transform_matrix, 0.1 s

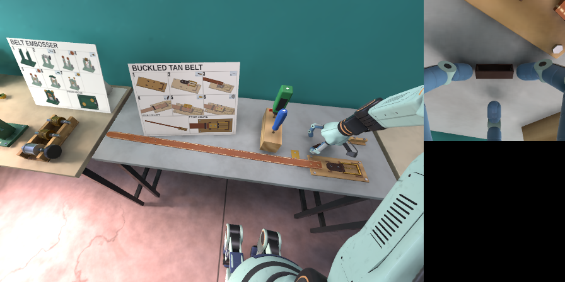R 483 -175 13, 20 13 -97, -4 99 13, 56, tips 0 -36 138, 32 18 137, -31 18 137. Base. Head 9 57. Camera 48 220 607, 53 8 -84, 15 -99 0
matrix: -0.979 -0.042 0.198 0.483 -0.016 0.991 0.131 -0.175 -0.202 0.125 -0.971 0.013; gripper: 0.056; thumb: 0.000 -0.036 0.138; index: 0.032 0.018 0.137; middle: -0.031 0.018 0.137
base: 0.000 0.000 0.000
head: 0.148 1.000

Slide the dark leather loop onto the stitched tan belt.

matrix: -0.979 -0.040 0.199 0.483 -0.015 0.992 0.129 -0.175 -0.203 0.124 -0.971 0.008; index: 0.031 0.018 0.137
